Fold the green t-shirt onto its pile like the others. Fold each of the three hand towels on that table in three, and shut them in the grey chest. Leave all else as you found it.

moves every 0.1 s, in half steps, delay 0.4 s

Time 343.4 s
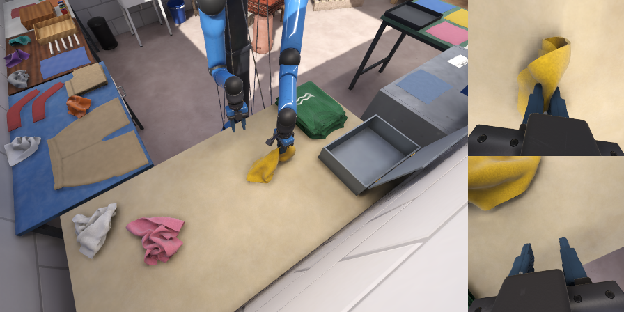C558 R494704415505598480403500476041e468677497 L548723395503600496544495410012e556654476

L553530536504498502500
L546522529
L534516524502498502500
L517508513
hold
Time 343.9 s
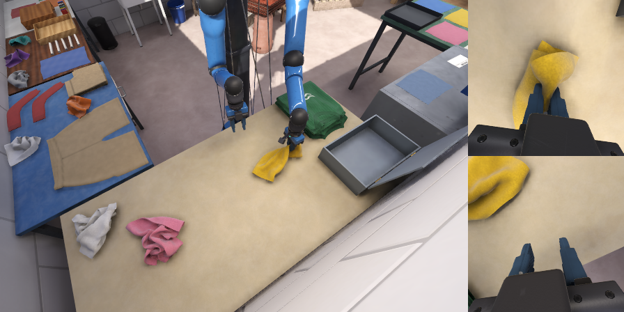C558 R494704416505598480403500476041e468677497 L564734407501600499547498412012e564663487

hold
hold
L500498500500500500512
hold
hold
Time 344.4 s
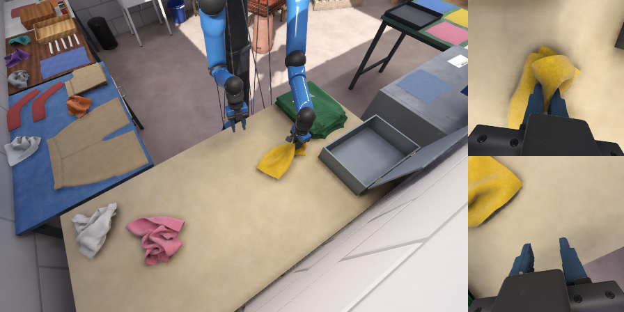C558 R495704416505598480403500476041e468677497 L570737411500600500547500412012e566665490

hold
hold
hold
hold
hold
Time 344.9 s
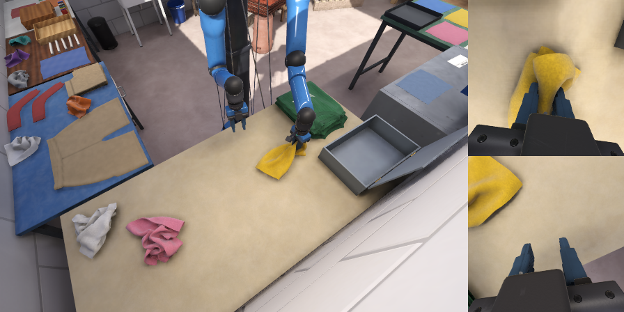C558 R495704416505598480403500476041e468677497 L570737411500600500547500412024e566665490

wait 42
L500500500500500500520
hold
L500498500
hold
L500490500500502500500
L498474502500508500500
L498458502500514500504
L500448500500518500500
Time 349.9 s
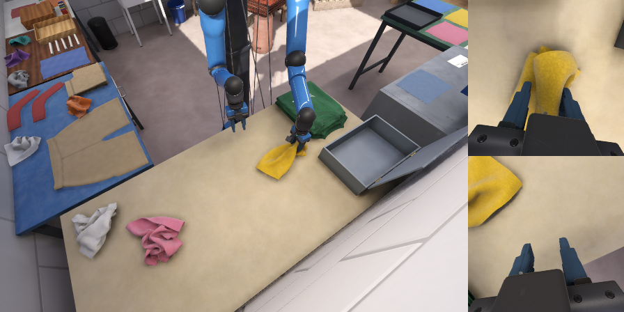C558 R494704415505598480403500476041e468677497 L570737411500600500547500412044e566665490

L500450500500524498500
L498458502500532498500
L496466502500536498500
L494472502500538498500
L492474503500538496500
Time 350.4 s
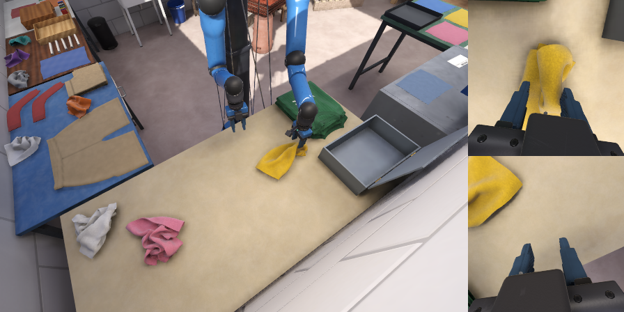C558 R494704416505598480403500476041e468677497 L570726411501600499534499406048e566666491

L490476503498536496500
L490478503498536498500
L490482505500536498500
L490482505500536498500
L490482503500536498500
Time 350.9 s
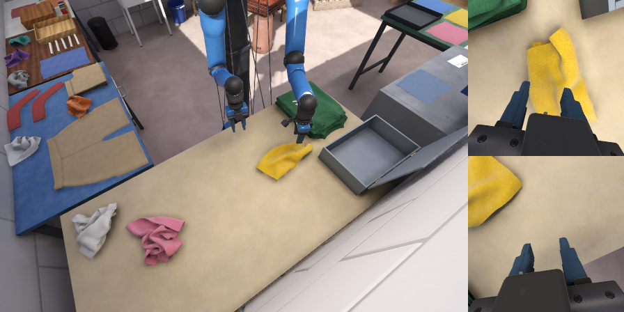C558 R495704415505598480403500476041e468677497 L568719411503600498502498400048e565666492

L492484503500538496500
L492484503498538496500
L492484505500536496500
L492482505500536496500
L492484503500536496500
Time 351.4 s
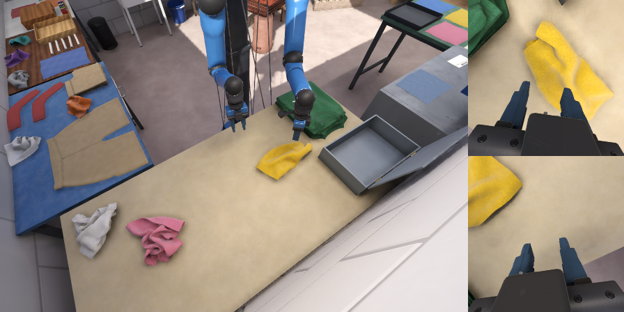C558 R494704415505598480403500476041e468677497 L565713412504600495464497407048e564667494

L492486503500536496500
L492488503500536496500
L492488505500536496500
L492490505500532496500
L494492502500526498500
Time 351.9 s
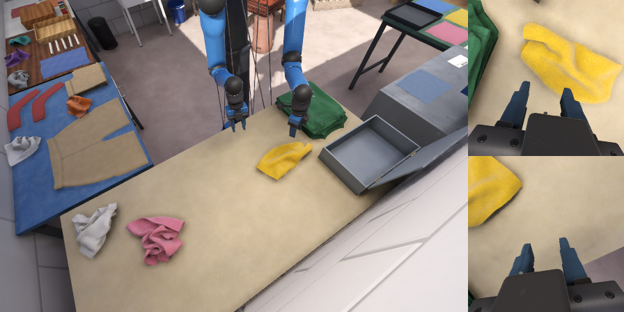C558 R494704416505598480403500476041e468677497 L563709413506600493437498423048e563668495

L498496502500516500500
hold
L500500500
hold
hold
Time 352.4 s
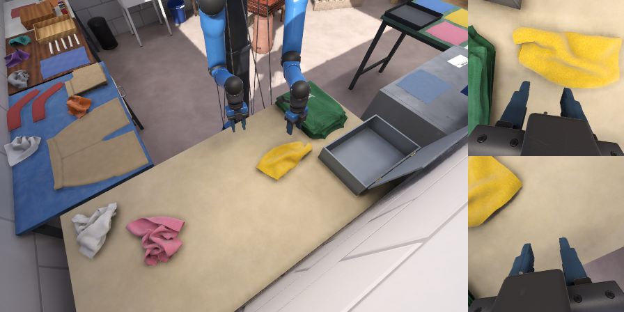C558 R494704416505598480403500476041e468677497 L562707414506599491416500445048e562669496

R508500495500492502500 L502498498500506498500
R515498489498484502500 L506496496502512498500
R523496480498474504500 L510494493502520498500
R530496474498466506500 L512494493502524498500
R534496473496464506500 L512494493502526496500
R534494473496464504500 L512494493502528496500
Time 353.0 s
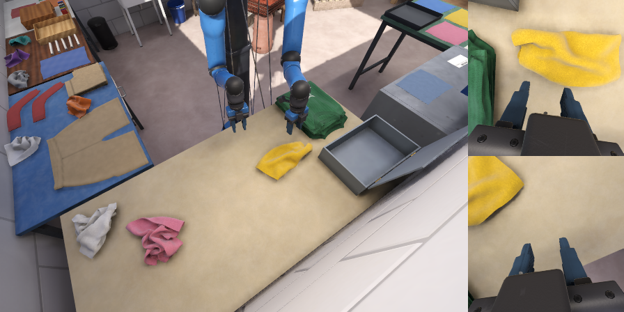C558 R496704415505598480404499472041e468677496 L562706414506599491415501448048e562669496

R532494473496464504500 L514494493502528496500
R532494473496464504503 L514492493502526498500
R532494475496464506500 L512492493502526498500
R532494473498464506500 L512494493502528496500
R534494473498464504500 L512494493502528496500
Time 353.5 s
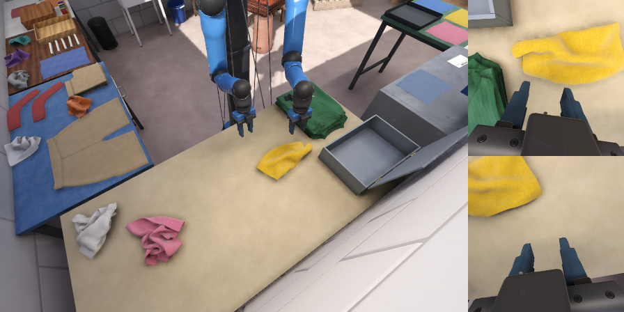C558 R505702407507598479420493440041e471678486 L565705411507599491404505473048e563667494

R534496473496464504500 L511494491502526498500
R532496473496464506500 L511494491502526498500
R532494475496464506500 L514492493502528496500
R532494475496464504500 L514492493502528496500
R532494473496464504500 L512494493502526496500
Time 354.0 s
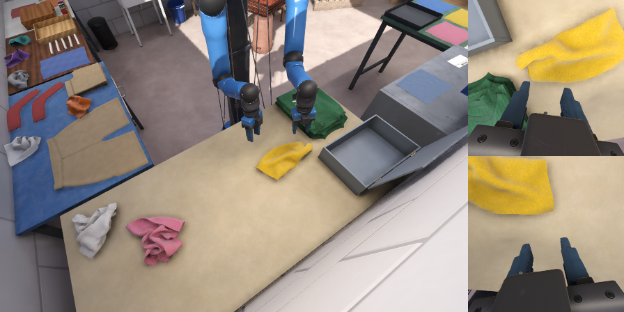C558 R514701400509597479446488417044e476679476 L569703409507599491400507498048e564666492

R532494473496464506500 L512494493502526496500
R532494475496464506500 L512492493502528498500
R532494475496464506500 L512492493502528498500
R534494473498464504503 L514494493502526496500
R534496473498464504500 L514494493502526496500
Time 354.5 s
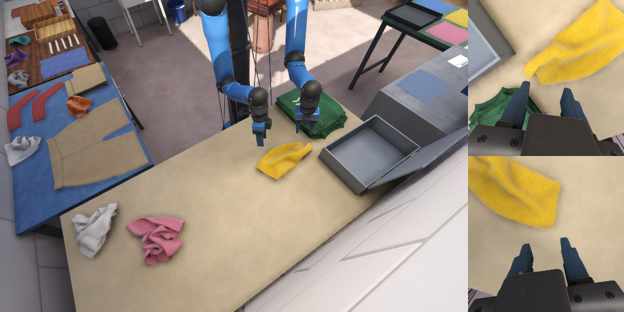C558 R522700393510597480475483405044e480678468 L572702407508599491403510522048e565665490

R532496475496464506500 L511494491500526498500
R532494475496464506500 L511492491500528498500
R532494473496464504500 L512492493502528496500
R532494473496464504500 L512492493502526496500
R532494475496466506500 L512494493502526498500
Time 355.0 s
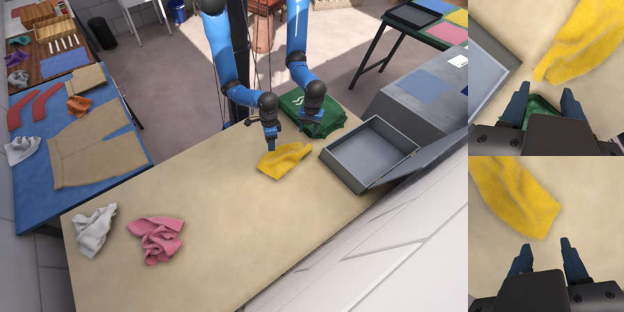C558 R532699385511598482514480403044e487675458 L576700405509599490413512548048e567664488

R532494475496466506500 L512494493502528498500
R532494475496464504500 L514494493502526496500
R525496480498470504500 L510494493502520496500
R517496487498480502500 L506496496500514498500
R508498493 L502496498500508500500
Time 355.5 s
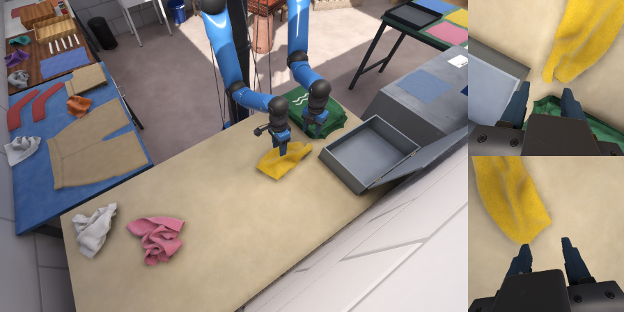C558 R541697378512598483546479414047e494672449 L579698403508599489430514570048e568662486

R502498498500498500500 L500498500
hold
hold
R500502500
R500508500e498508502 L500508500e500508502
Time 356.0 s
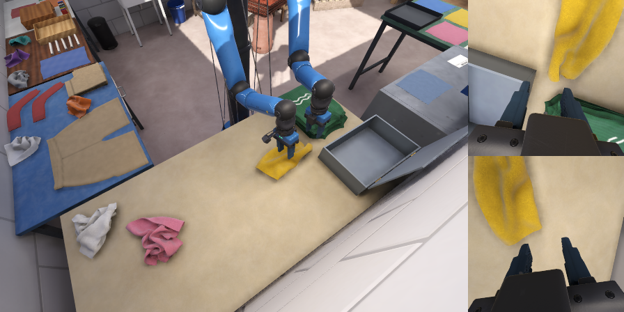C558 R545697375513598484560479423047e497669446 L580697402509599489439514578048e569661485

R498520502e500522502 L500520502e500522502
R498534500e500536502 L500534502e500536500
R500546500e500542502 L500546500e500542502
R500550500e498542504 L500552498e500542502
R500546500e498542502 L500546500e500542502
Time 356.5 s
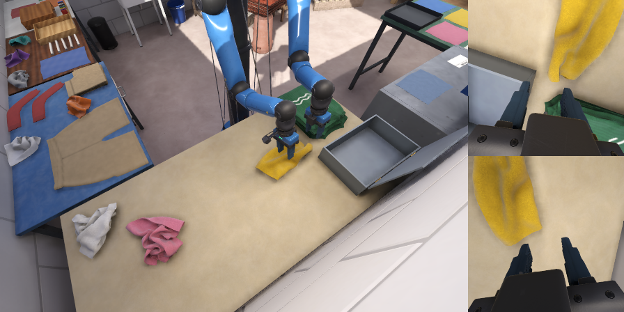C558 R545699375513598484560479423047e496671446 L581699402509599489439514578048e569663485

R500542500e500542500 L500540502e500542500
R500540500e500542500 L500538502e500542500
R500540502e500542500 L500540500e500542500
R500540502e500542500 L500542500e500542500
R500540500e500542500 L500542500e500542500
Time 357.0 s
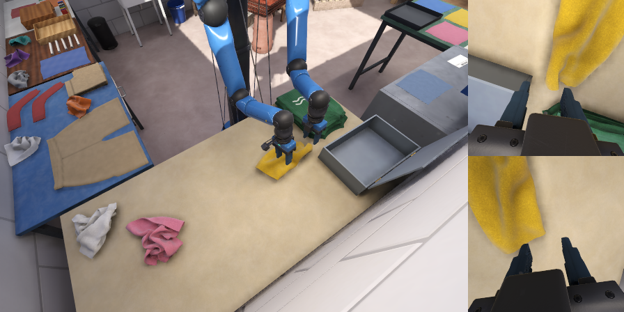C558 R545712374513598484560479423047e496683446 L581712402509599489439514578048e569675485

R500540500e500542500 L500540500e500542500
R500536500e500542500 L500534500e500542498
R500524500e502536498 L498524500e500536498
R500510500e502520498 Le500520498
hold
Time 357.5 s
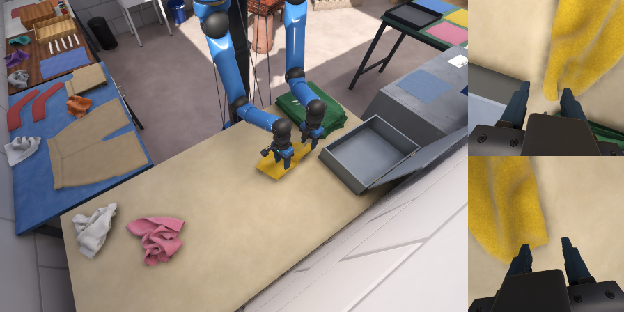C558 R545724375513598484560479423047e496695446 L581724402509599489438514578048e569687485

hold
hold
hold
R500508498504500506500 L502508498504500504500
R502516498511500509500 L504516496511500507500
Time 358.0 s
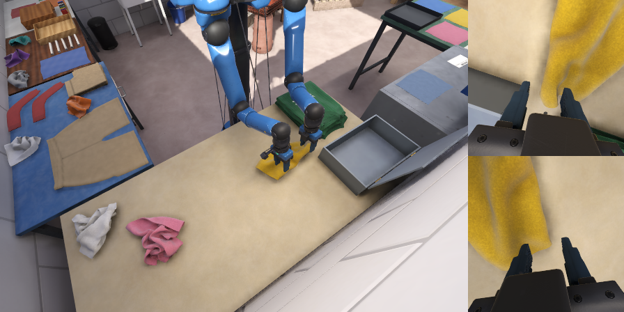C558 R545727375513598484560479423047e497699445 L580727402509599489439514578048e569691485

R506522496519500515500 L506524494517502513500
R506528494523500518500 L506528494521502516497
R505530492526500520500 L506530494523500518500
R506530494526500520500 L505528492521500518500
R504522496519500517500 L506522494517500515500
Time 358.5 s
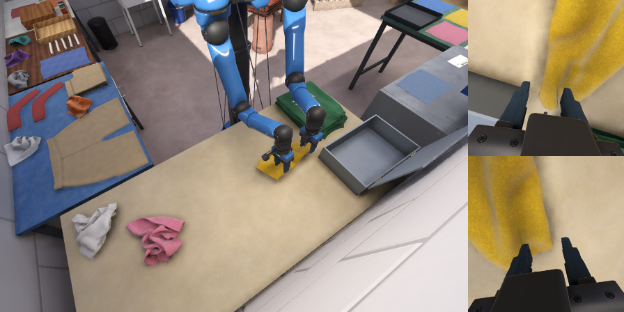C558 R546730374506599492561490422047e500697441 L581730401503600497438505579048e571688481

R502514498513500511500 L502516498513500509500
R500510500506500506500 L500510500
R500510502 L500508500500500502500
R500514502 L500512500
R500518500 L500518500
